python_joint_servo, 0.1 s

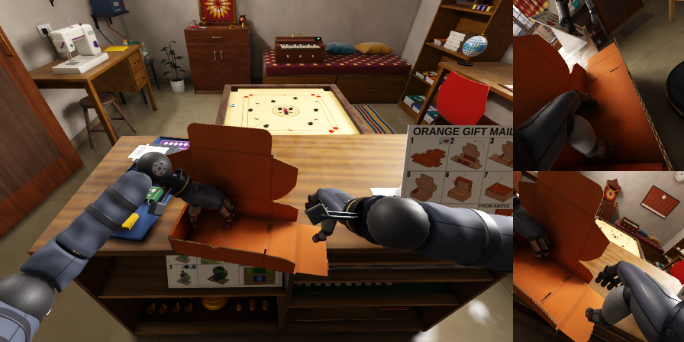R joints 71 57 -77 138 37 -76 85, 461 -128 130, 14 22 -97, 99 3 15, 52, tips 15 13 124, 21 80 126, 4 80 125, -13 80 122, -28 83 110. L joints 46 32 -41 89 79 -81 -47, 538 124 29, 0 0 -100, -11 99 0, 72, tips 15 -3 125, 21 -90 125, 4 -91 125, -12 -92 122, -27 -92 108. Torso joints 615. Base. Head 0 40. Camera 135 0 556, 77 0 -64, 0 -100 0
right.servo_j([1.238, 0.987, -1.352, 2.411, 0.654, -1.320, 1.485])
right.gripper.move(0.052)
right.move_thumb(0.015, 0.013, 0.124)
right.move_index(0.021, 0.080, 0.126)
right.move_middle(0.004, 0.080, 0.125)
right.move_ring(-0.013, 0.080, 0.122)
right.move_little(-0.028, 0.083, 0.110)
left.servo_j([0.801, 0.560, -0.717, 1.558, 1.377, -1.421, -0.813])
left.gripper.move(0.072)
left.move_thumb(0.015, -0.003, 0.125)
left.move_index(0.021, -0.090, 0.125)
left.move_middle(0.004, -0.091, 0.125)
left.move_ring(-0.012, -0.092, 0.122)
left.move_little(-0.027, -0.092, 0.108)
torso.move(0.615)
base.move(0.000, 0.000, 0.000)
head.move(0.001, 0.698)

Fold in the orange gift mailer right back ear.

right.move_little(-0.028, 0.082, 0.110)
left.servo_j([0.816, 0.537, -0.731, 1.496, 1.408, -1.448, -0.925])
left.gripper.move(0.073)
left.move_middle(0.004, -0.092, 0.125)
left.move_little(-0.028, -0.093, 0.108)
